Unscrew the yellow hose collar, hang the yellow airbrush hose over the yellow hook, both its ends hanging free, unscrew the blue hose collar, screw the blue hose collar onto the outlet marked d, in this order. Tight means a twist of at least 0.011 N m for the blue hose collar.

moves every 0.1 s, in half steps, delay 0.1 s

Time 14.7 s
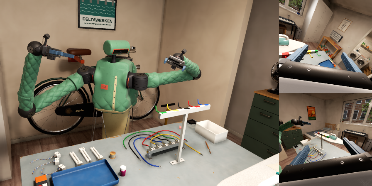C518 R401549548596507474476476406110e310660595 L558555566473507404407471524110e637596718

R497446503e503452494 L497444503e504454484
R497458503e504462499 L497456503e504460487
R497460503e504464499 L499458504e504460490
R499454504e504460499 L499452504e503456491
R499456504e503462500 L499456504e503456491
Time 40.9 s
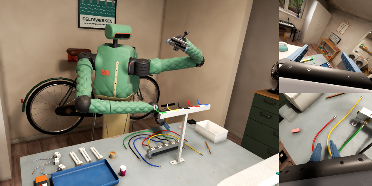C518 R572685602564577494491500400028e417631569 L558526566473507404407471524110e637565717

hold
hold
hold
hold
R499516501
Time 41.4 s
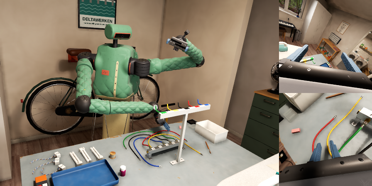C518 R572685602564577494491500400028e417631569 L558526566473507404407471524110e637565717

R499532501
R499536501
R497532500
R497526500501502499500e504514507
R497520503
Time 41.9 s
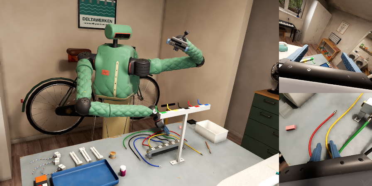C518 R572694602564577494491500400028e416635570 L558526566473507404407471524110e637565717

R497510503500500500500
hold
R499500501500500500472
hold
hold
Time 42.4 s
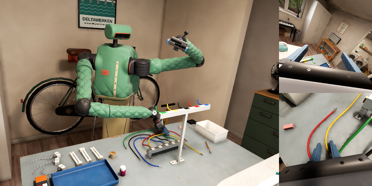C518 R572696602564576494491500400028e416637571 L558526566473507404407471524110e637565717

hold
hold
hold
hold
hold
R500484506
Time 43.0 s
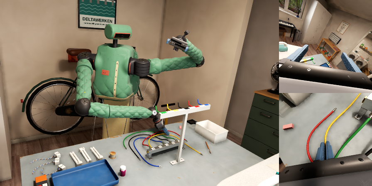C518 R572696601564576494491500400005e416637571 L558526566473507404407471524110e637565717

R499468504
R497446497
R493428490497498500500
R488404480497494500500e495432473
R484390471496492499500e488418469
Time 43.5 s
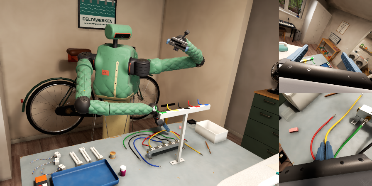C518 R571685601564576494491500400005e415631568 L558526566473507404407471524110e637565717

R482378464497492497500e484414471
R482376464497494497500e483416475
R484374465496492499500
R482372464496492499500
R482374464496492499500
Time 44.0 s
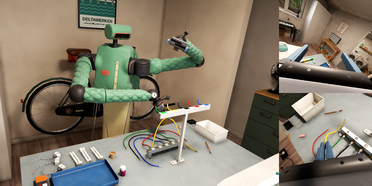C518 R567654591566575496498496400005e409608561 L558526566473507404407471524110e637565717

R481374465496492499500
R481374462496492499500
R479378458496492499500
R476384450494490497500
R470392438494490497500
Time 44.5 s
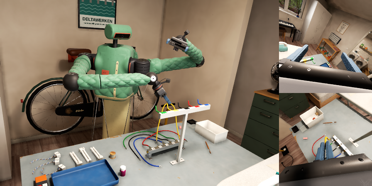C518 R562621580566575498506492400005e402589558 L558526566473507404407471524110e637565717

R462408424494488497500
R457428412493486496500
R453448399493486496500
R453472405491486497500
R459484413491488497500
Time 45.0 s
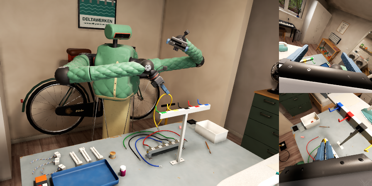C518 R552599558569573502517486402005e390582557 L558526566473507404407471524110e637565717

R465488427494490497500
R472492443496492499500
R476492455496492499500
R485494472
R490496482497498500500
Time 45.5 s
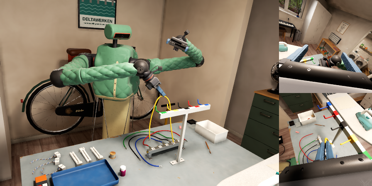C518 R544597539569572505526481405005e384586557 L558526566473507404407471524110e637565718

R494496494
hold
R497496503
hold
hold
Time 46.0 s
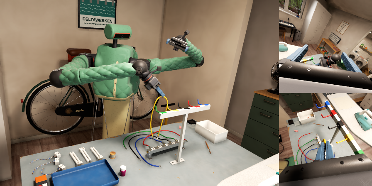C518 R543597536569572505527480406005e383586557 L558526566473507404407471524110e637565718

hold
R504498493
R512500481
R523502464
R533502451
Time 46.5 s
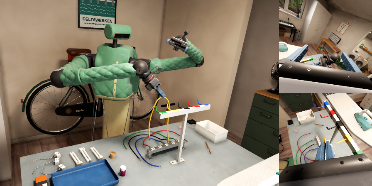C518 R544597534569572505527480406005e385586557 L558526566473507404407471524110e637565718

R536502448499500499500
R533504448
R523510461
R514516477
R505522489
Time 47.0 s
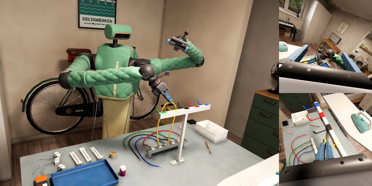C518 R553599520569572505528480406005e397588557 L558526566473507404407471524110e637565718

R501524499
R500522503
R499516501500500500516
hold
hold
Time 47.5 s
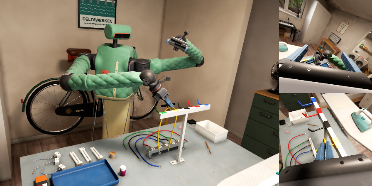C518 R554606518570572505527480406005e398591557 L558526566473507404407471524110e637565718

R499496504
hold
hold
hold
hold
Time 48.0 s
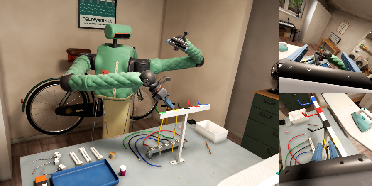C518 R554606518570572505527480406021e398591557 L558526566473507404407471524110e637565718

R497496503
hold
hold
R494480506
R493462510
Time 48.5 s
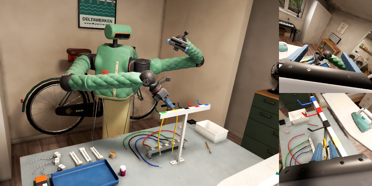C518 R554606518570572505527480406021e398591557 L558526566473507404407471524110e637565718

R488448524501504499500
R478448543504510499500
R463468573508520497500
R453494601514528497500
R447518613518536495500
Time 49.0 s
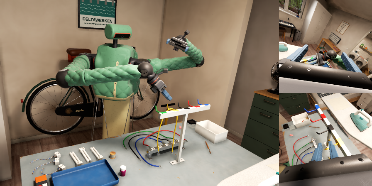C518 R550597527571571501519483403021e390585557 L558526566472507404408471524110e637565718

R453536607520542494500
R469566584523546494500
R484594563527550492500
R498612537527550492500
R503620520524552492500
